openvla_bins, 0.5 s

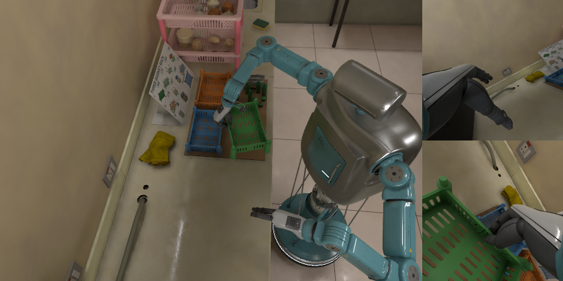R 77 -74 1562, 37 46 81, -90 41 17, 0, tips 16 37 124, 20 51 125, 5 51 125. L 192 246 1067, -30 16 94, 92 33 23, 96, tips 15 12 123, 21 -106 124, 4 -106 125. Base. Camera 1418, -6 -58 -81

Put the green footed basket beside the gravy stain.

111 179 86 123 87 71 0 128 128 128 128 128 128 128 128 128 128 128 128 128 128 128 255 128 128 128 128 128 128 128 128 128 128 128 128
